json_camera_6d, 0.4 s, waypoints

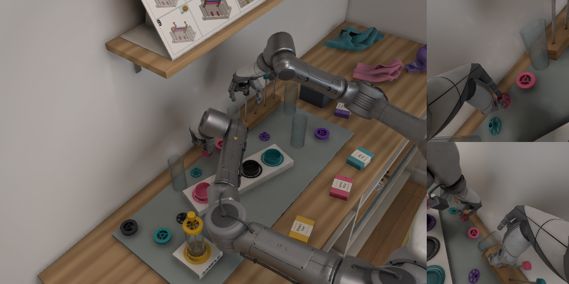R 108 -143 1394, 7 72 70, -94 -19 28, 43, tips 12 10 134, 17 91 135, 7 47 80, -11 43 71. L -24 22 1440, 6 72 69, 50 58 -65, 3, tips 16 -35 134, 17 -61 136, 7 -48 71, -11 -45 62. Base. Camera 1084, -6 -72 -69
{"right": {"position": [0.108, -0.143, 1.394], "rotation": [-0.329, 0.673, -0.663, -0.942, -0.185, 0.279], "gripper": 0.043, "thumb": [0.012, 0.010, 0.134], "index": [0.017, 0.091, 0.135], "middle": [0.007, 0.047, 0.080], "ring": [-0.011, 0.043, 0.071]}, "left": {"position": [-0.024, 0.022, 1.440], "rotation": [0.864, -0.386, 0.323, 0.499, 0.576, -0.648], "gripper": 0.003, "thumb": [0.016, -0.035, 0.134], "index": [0.017, -0.061, 0.136], "middle": [0.007, -0.048, 0.071], "ring": [-0.011, -0.045, 0.062]}, "base": [0.000, 0.000, 0.000]}

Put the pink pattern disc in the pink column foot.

{"right": {"position": [0.108, -0.143, 1.394], "rotation": [-0.329, 0.674, -0.662, -0.942, -0.185, 0.279], "gripper": 0.043, "thumb": [0.012, 0.010, 0.134], "index": [0.017, 0.091, 0.135], "middle": [0.007, 0.047, 0.080], "ring": [-0.011, 0.043, 0.071]}, "left": {"position": [-0.025, 0.014, 1.427], "rotation": [0.864, -0.387, 0.323, 0.499, 0.575, -0.648], "gripper": 0.000, "thumb": [0.017, -0.049, 0.131], "index": [0.019, -0.048, 0.131], "middle": [0.007, -0.048, 0.068], "ring": [-0.011, -0.046, 0.060]}, "base": [0.000, 0.000, 0.000]}
